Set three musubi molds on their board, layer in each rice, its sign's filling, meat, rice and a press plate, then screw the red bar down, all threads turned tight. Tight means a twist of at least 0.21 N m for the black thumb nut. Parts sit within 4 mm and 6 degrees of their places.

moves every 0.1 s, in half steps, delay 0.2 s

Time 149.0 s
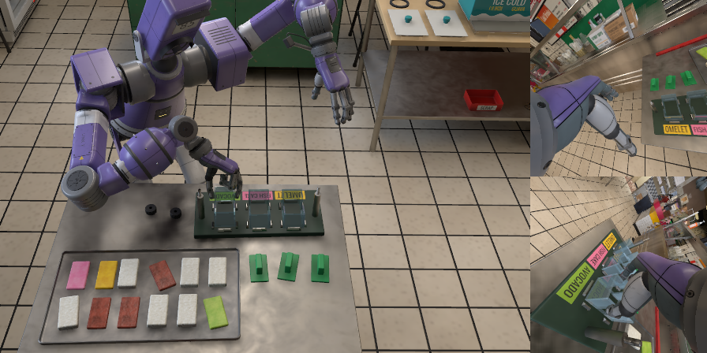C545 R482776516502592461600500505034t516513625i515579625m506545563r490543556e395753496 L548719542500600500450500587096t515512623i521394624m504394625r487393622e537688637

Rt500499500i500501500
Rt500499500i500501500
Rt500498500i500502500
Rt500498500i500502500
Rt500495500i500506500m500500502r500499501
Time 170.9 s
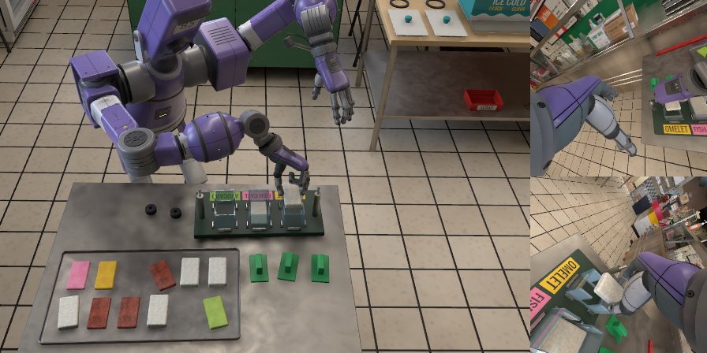C545 R527766511502593463600500505026t514518625i515574625m506544567r490541559e431728505 L548719542500600500450500587096t515512623i521394624m504394625r487393622e537689637

R500506500
R500500500
hold
hold
R498512499
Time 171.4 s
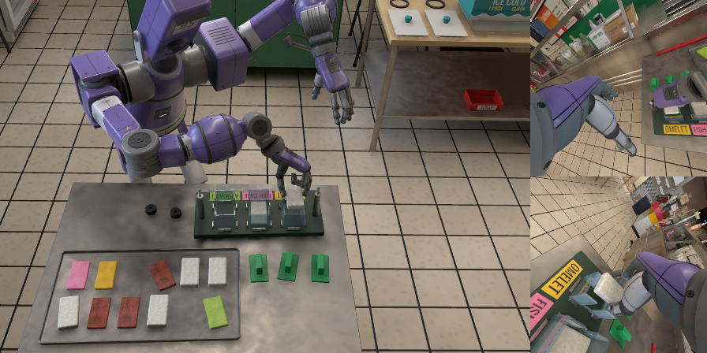C545 R529769513502593463600500505026t514518625i515574625m506544567r490541559e433730506 L548719542500600500450500587096t515512623i521394624m504394625r487393622e537689637

R498524499
R501542498
R501550498
R500554500
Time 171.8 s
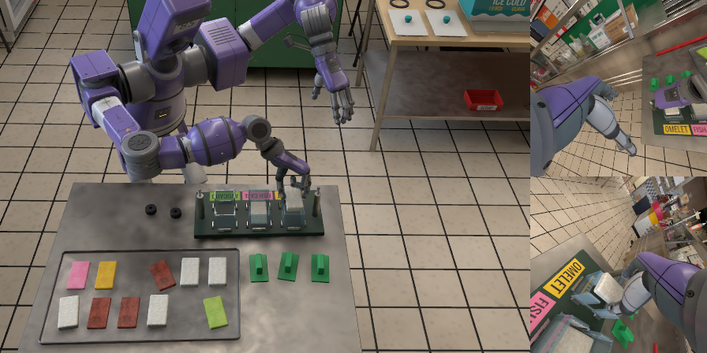C545 R529772513502593463600500506026t514518625i515574625m506544567r490541559e433731506 L548719542500600500450500587096t515512623i521394624m504394625r487393622e537689637

R500550500e497524501
R500544500e497520501
R500532500t501504500i501496500e502512501
R499520502t500501500i500499500
